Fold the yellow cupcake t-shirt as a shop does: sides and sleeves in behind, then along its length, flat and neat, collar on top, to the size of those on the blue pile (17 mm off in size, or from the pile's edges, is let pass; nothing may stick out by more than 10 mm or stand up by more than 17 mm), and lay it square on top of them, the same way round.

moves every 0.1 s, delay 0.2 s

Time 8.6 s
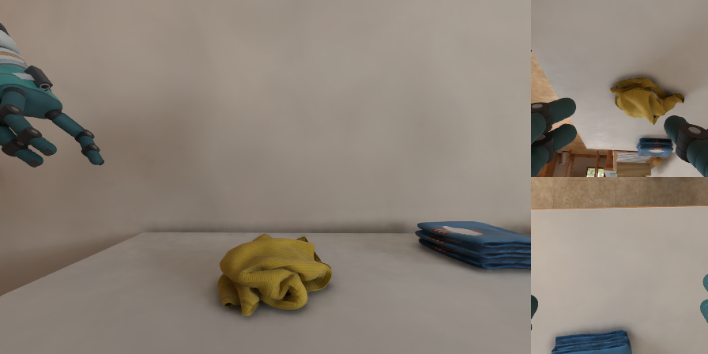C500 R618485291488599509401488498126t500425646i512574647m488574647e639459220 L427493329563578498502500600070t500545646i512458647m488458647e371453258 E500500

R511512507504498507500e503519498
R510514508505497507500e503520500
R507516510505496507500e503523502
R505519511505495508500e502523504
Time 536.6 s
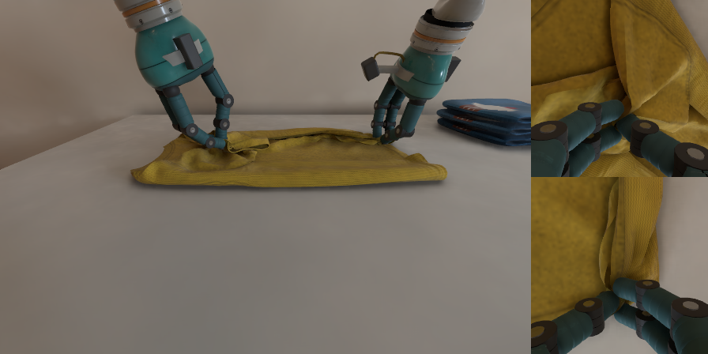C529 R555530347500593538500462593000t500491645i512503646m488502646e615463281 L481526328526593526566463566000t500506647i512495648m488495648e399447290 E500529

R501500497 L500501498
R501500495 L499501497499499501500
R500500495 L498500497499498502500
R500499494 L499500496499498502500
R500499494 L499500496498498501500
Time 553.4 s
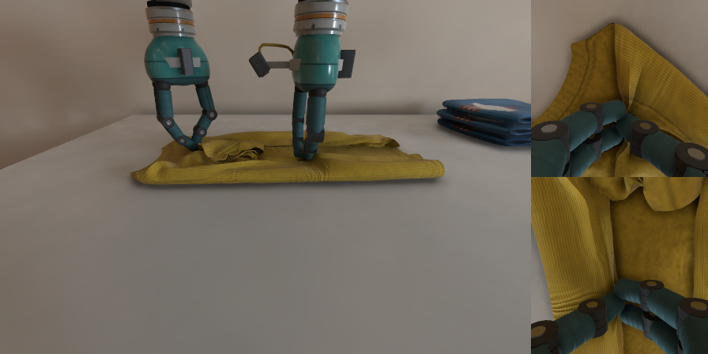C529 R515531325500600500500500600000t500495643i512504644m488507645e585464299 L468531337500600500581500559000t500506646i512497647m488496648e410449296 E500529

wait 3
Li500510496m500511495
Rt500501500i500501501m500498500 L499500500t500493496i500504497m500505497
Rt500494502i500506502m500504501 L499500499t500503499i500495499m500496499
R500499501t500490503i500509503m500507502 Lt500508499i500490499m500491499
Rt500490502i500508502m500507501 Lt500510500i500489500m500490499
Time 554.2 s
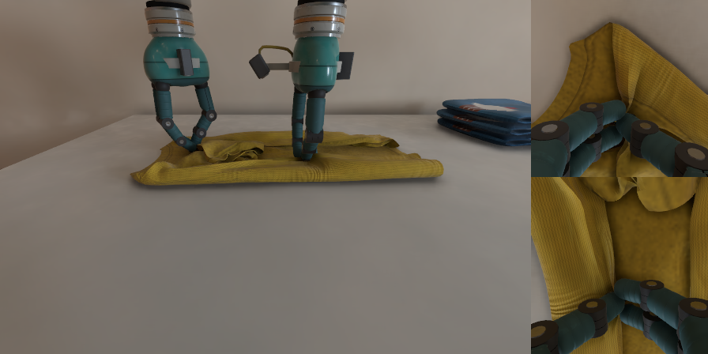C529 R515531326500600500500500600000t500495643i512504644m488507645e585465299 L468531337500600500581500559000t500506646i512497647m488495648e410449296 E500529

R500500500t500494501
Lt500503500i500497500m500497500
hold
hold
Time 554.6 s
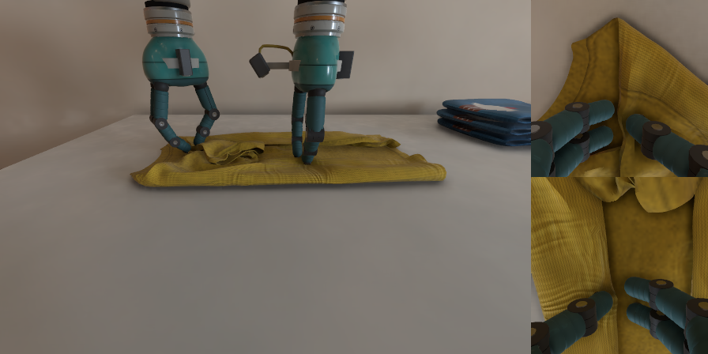C529 R515531326500600500500500600011t500485645i512513647m488513647e585464299 L468531336500600500581500559011t500515645i512487646m488487646e410449296 E500529

hold
R500500501 L499500500
hold
R500499501
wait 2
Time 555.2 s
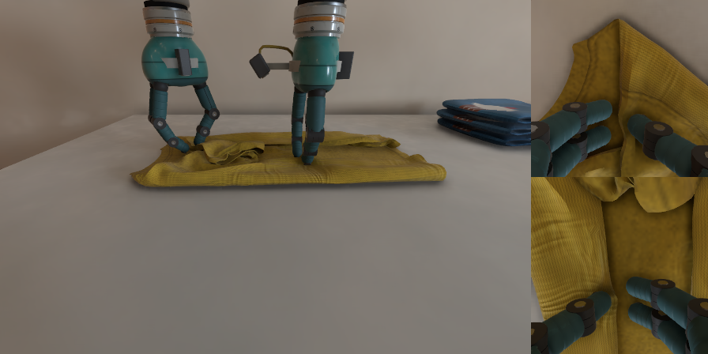C529 R515531326500600500500500600012t500485645i512514647m488514647e585465299 L467531336500600500581500559012t500515645i512486646m488486646e409449296 E500529

R500498500 L499498500
R500488501 L498492499
R500478501t500504500i500496500m500496500 L497485499
R500479501499503501500i500495500m500495500 L497483498
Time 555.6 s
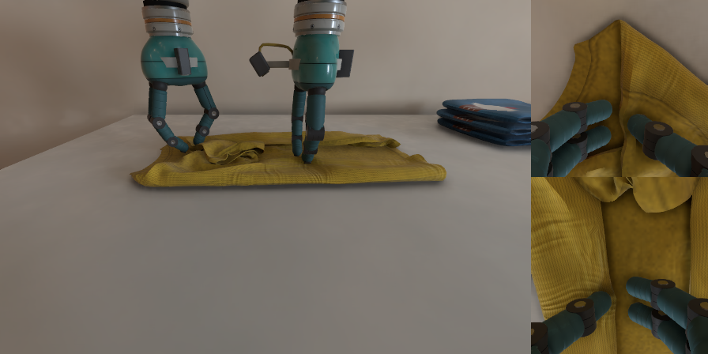C529 R515530326500600500500500600012t500485645i512514647m488514647e585464299 L467530336500600500581500559012t500515645i512486646m488486646e409449296 E500529

R500486500497506501500t500504500i500495500m500495500 L497484498t500497500i500503500m500503500
R500491500496509501500t500504500i500495500m500495500 L498488498501502498500t500496500i500504500m500504500
R500493500495511502500t500504500i500495500m500495500 L500491497502504496500t500496500m500504500
R500494499494513502500t500504500m500495500 L502493496502505495500t500496500i500504500m500504500
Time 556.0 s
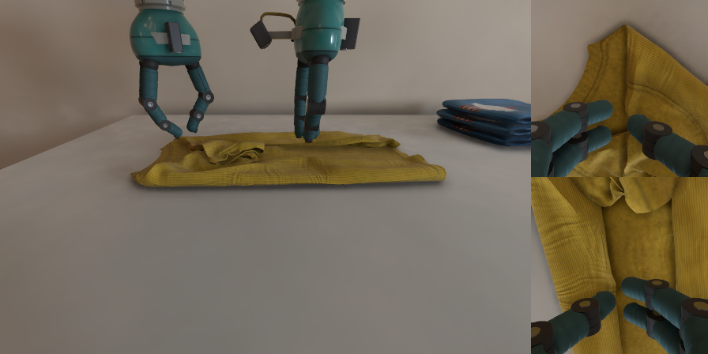C529 R515522327499600497506503600004t500489645i512509647m488510647e585461299 L466523336501600500581499559010t500514645i512487646m488487646e407445294 E500529

R501494498494514502500t500504500i500497500 L502493496503505494500t500496500i500504500m500504500
R502495497494514502500t500503499i500497499m500497499 L503495495503506494500t500496500i500504500m500504500
R502495496494514503500t500506497i500494497m500495497e506497498 L505495494503506493500t500496500i500504500m500505500
R502495496494515503500t500510495i500491496m500492496 L507495493503506493500t500499500i500501500m500501500
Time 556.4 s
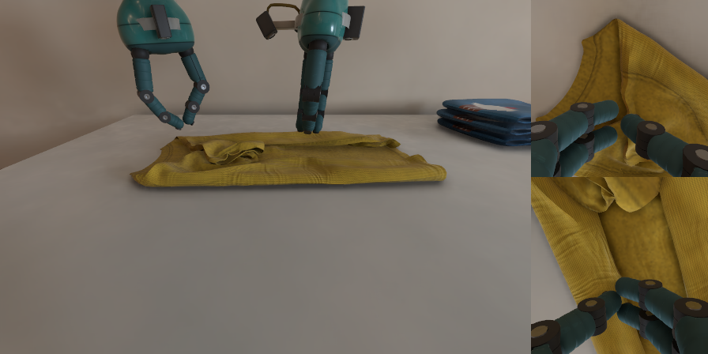C529 R515519326494599490526511596000t500493645i512505647m488505647e586461299 L467520334509600504585490552000t500509645i512492646m488492646e402444292 E500529

R502496495493516502500t500507497i500494498m500494498 L507495492503507493500t500496499i500503499m500503499
R502497495493517503500t500501500i500499500m500499500 L508496492504507492500t500492496i500506497m500506497
R502498495493517503500 L510497492504507492500t500490496i500508497m500508497
R501499495492517503500 L511497491503507492500t500494497i500505498m500505498e492501495
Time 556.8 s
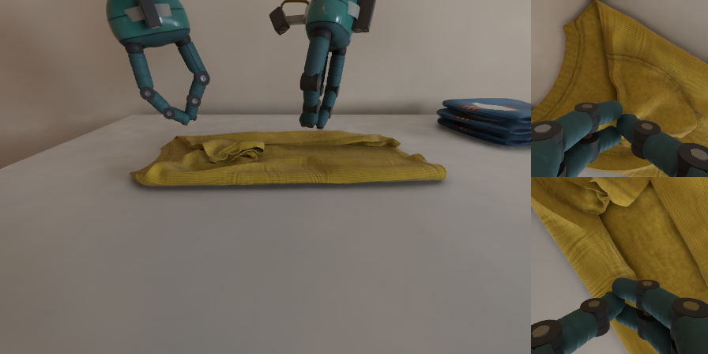C529 R516517324487597482547522586000t500495644i512503646m488503646e589460298 L470518331520598507588479543000t500506645i512494646m488495646e397444289 E500529

R501500495493517503500i500498499 L511498491503507492500t500500501i500500501m500501500e491501494
R501500495494517505500 L511499492504507492500t500499500e491503494
R501501495495516507500 L511500491504507492500t500499500i500501500e492505495
R501500496496516508500 L511500491503507491500t500498499i500502499e492506495
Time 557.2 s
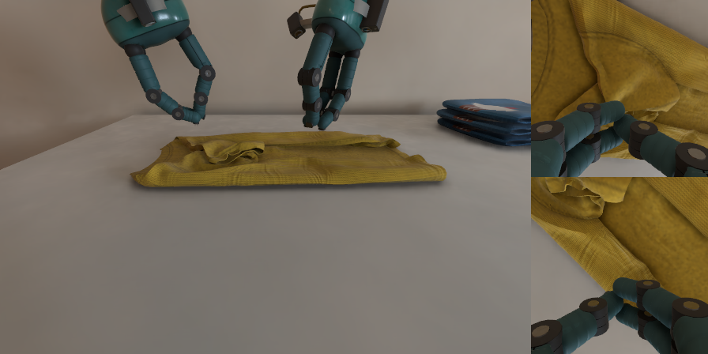C529 R516517321476594477565533568000t500494645i512503646m488504646e593462296 L475517327532594510589466532000t500505645i512495646m488496646e393445286 E500529

R500502495496516508500 L511501491502507491500
R498502495496516509500 L512501492502507491500
R498503495497515509500 L512502492501507491500
R498504495497515508500 L512503492501506492500
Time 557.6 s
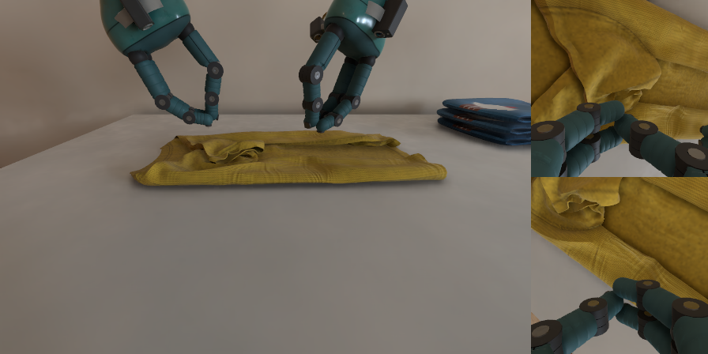C529 R516517319457588479575547545000t500494645i512503646m488504646e604465290 L481517323547588510586452519000t500505645i512496646m488496646e389448284 E500529

R497504495497514507500 L512504492501506492500
R497504495497514507500 L513505492501506492500
R497505496497513507500 L513505492501506493500
R497505496497512507500 L512505492501505493500
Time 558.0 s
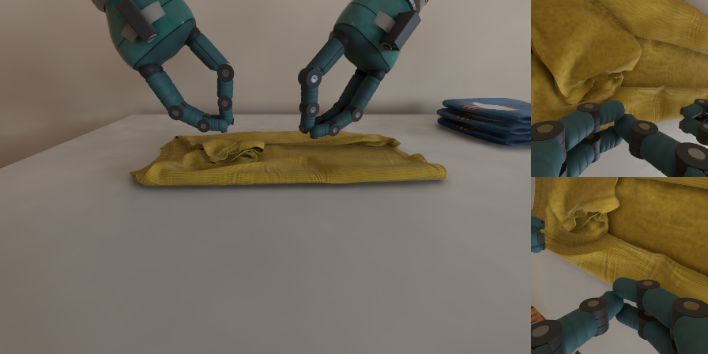C529 R514518317445582485577556529000t500494645i512503646m488504646e609467286 L486518320557582507581443512000t500505645i512496646m488496646e388452283 E500529

R497505496497512507500 L512506493501505493500
R497505496497511506500 L511506494501504494500
R496505496498510505500 L511505494500504494500
R497505497498509505500 L510505494500504495500
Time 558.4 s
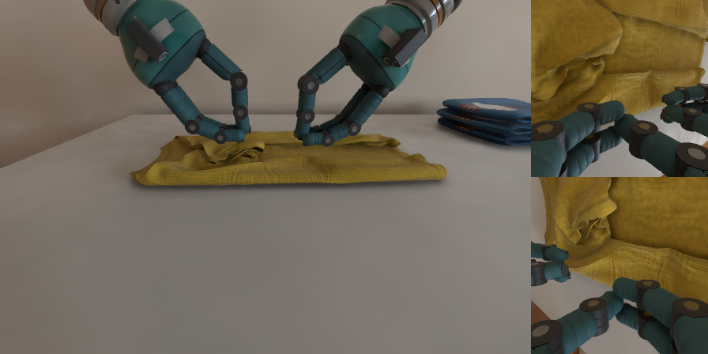C529 R513520316435576493575565511000t500494645i512503646m488504646e614470281 L491520317565576503576435505000t500505645i512496646m488496646e388457284 E500529

R497504497498508504500e506499494 L509504495501503496500
L505502497501502497500
R500501500500501501500
R500501500
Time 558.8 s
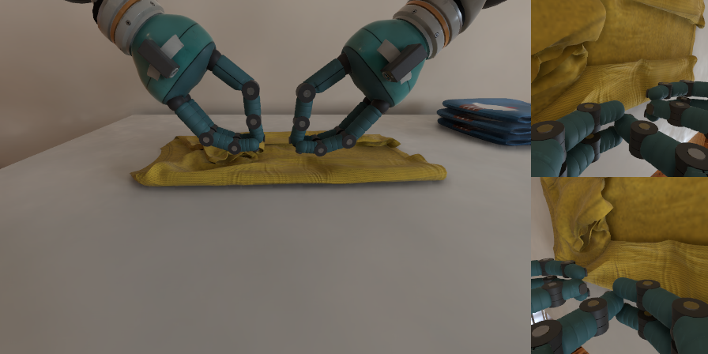C529 R511522314430571499571570500000t500494645i512503646m488504646e617471278 L496522314570571501571430500000t500505645i512496646m488496646e389461285 E500529

hold
R500501500500500499500 L500503500499500501500
R499511498500500495500 L502514498499500505500
R497520496501500492500 L504523496500500509500
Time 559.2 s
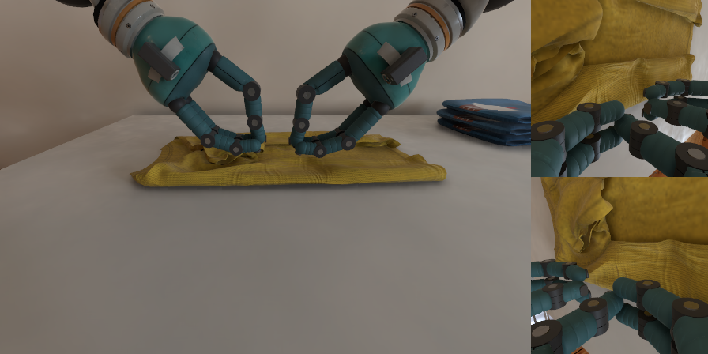C529 R511523314429571500571571500000t500494645i512503646m488504646e617471278 L496522314571571500571429500000t500505645i512496646m488496646e388462285 E500529

R498516497501500494500 L503516497500500507500
L501505499
L500501500t500495497i500504498m500505498
Lt500491496i500507497m500507497
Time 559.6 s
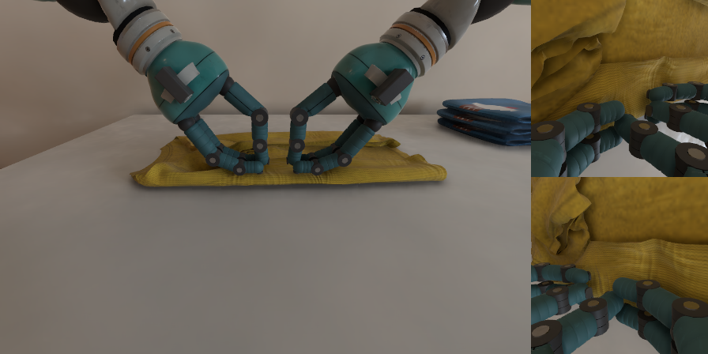C529 R511529313435576500576565501000t500494645i512503646m488504646e615471280 L497529313564577500577436501000t500505645i512496646m488496646e393462288 E500529

R500501500 Lt500491496i500507497m500508497
R500503500 L500503500i500507497m500507497
R500506500 L500505500t500492496
R500507500 L500507500
R500507500 L500506500
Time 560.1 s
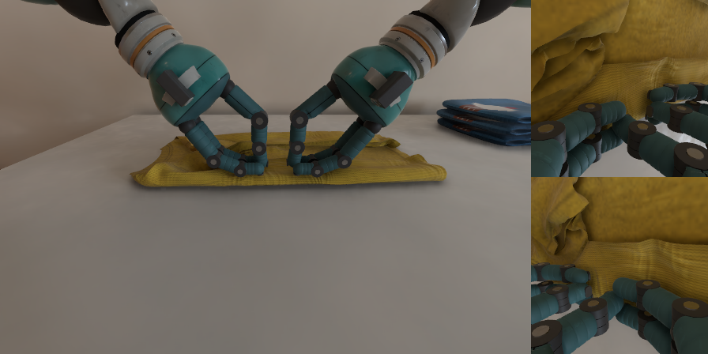C529 R511529313435576500576565501000t500494645i512503646m488504646e615472281 L497530313564577500577436501000t500503644i512497646m488497646e393462288 E500529

R500507500t500505498i500495498m500496498 L500505500
R500507500t500509496i500492497m500493497 L500504500
R500506500 L500505500
R500506500 L500506500
